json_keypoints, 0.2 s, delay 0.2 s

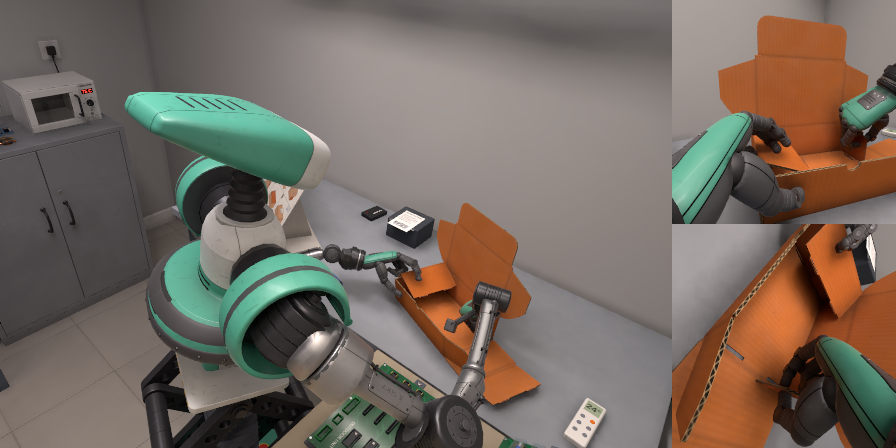R 575 -144 36, 39 -26 -88, 15 96 -22, 0, tips 15 36 106, 20 52 106, 7 45 63, -11 43 56, -22 42 51. L 484 59 75, 39 -71 -58, -85 -5 -52, 52, tips 15 -13 125, 24 -80 126, 6 -80 125, -10 -41 66, -21 -40 59. Base. Camera -129 -663 843, 39 75 -54, 90 -44 5
{"right": {"points": [528.9, -112.8, 141.8, 573.9, -153.8, 38.0, 576.9, -134.6, 33.6], "thumb": [15.5, 35.9, 105.9], "index": [20.0, 51.6, 106.3], "middle": [6.6, 45.5, 62.8], "ring": [-10.5, 43.0, 55.9], "little": [-22.1, 41.9, 51.0]}, "left": {"points": [437.1, 144.9, 144.8, 453.8, 57.6, 56.6, 515.1, 61.2, 93.7], "thumb": [14.8, -13.2, 124.5], "index": [24.0, -79.9, 125.5], "middle": [5.9, -80.1, 125.1], "ring": [-10.3, -40.7, 66.4], "little": [-21.3, -39.6, 59.2]}, "base": [0.0, 0.0, 0.000]}

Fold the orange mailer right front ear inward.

{"right": {"points": [528.8, -107.7, 131.6, 572.8, -149.4, 27.5, 575.8, -130.1, 23.1], "thumb": [19.9, 52.0, 96.8], "index": [21.3, 40.1, 100.3], "middle": [6.5, 45.4, 63.3], "ring": [-10.8, 43.3, 55.8], "little": [-21.4, 41.1, 51.6]}, "left": {"points": [436.2, 152.2, 142.2, 462.8, 60.0, 61.5, 517.2, 62.2, 109.5], "thumb": [14.9, -13.1, 124.5], "index": [24.0, -80.2, 125.5], "middle": [5.4, -80.5, 125.2], "ring": [-10.3, -39.7, 66.5], "little": [-21.8, -39.6, 58.7]}, "base": [0.1, 0.0, 0.000]}
